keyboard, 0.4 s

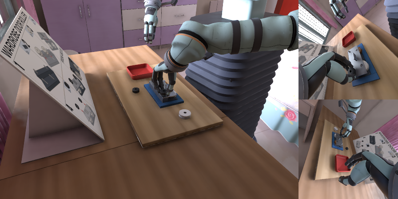R 7 262 824, 0 100 0, -32 0 -95, 33, tips 12 16 104, 20 62 105, 6 62 105. L 44 332 548, 1 100 -1, 66 -2 -75, 16, tips 13 -24 104, 20 -53 106, 6 -54 106. Base. Camera 392, 0 55 83, 100 0 0

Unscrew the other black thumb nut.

L> d1 w2 q48 x15 thumb 0 -4 -1 index -1 3 -2 middle -1 3 -2
